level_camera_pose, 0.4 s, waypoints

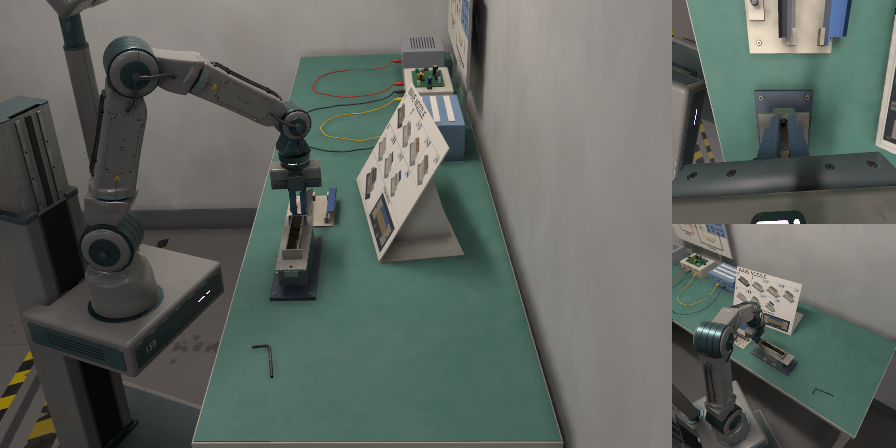R -123 823 1522, 0 100 1, 100 0 4, 9. Base. Camera 909, -2 49 87, 100 5 0
R469706630500600501600500504009 B500500500

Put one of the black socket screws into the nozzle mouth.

R469706630501600500593500462000
